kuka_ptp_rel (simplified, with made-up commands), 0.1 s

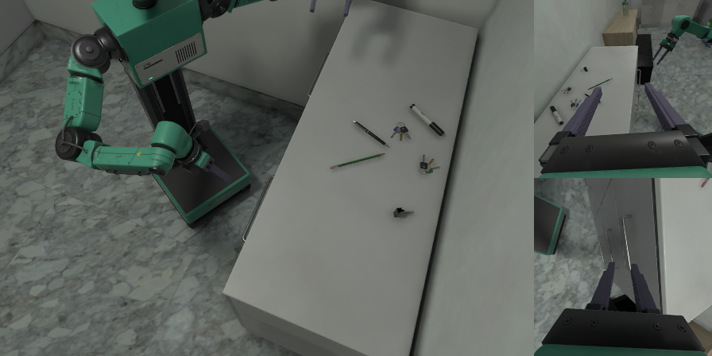R joints 57 43 -45 95 -106 84 -69, 504 -82 254, 29 38 -88, 89 23 39, 29. L joints -9 71 69 103 125 -98 154, 383 384 510, 60 -67 -43, -75 -66 -2, 80. Torso joints 757. Camera 968 -284 1208, -36 28 -89, 61 79 0

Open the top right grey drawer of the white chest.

R: PTP_REL {A1 0.45, A2 -2.39, A3 -2.53, A4 -1.75, A5 -3.41, A6 -1.44, A7 -2.27}
R: GRIP(26.0)
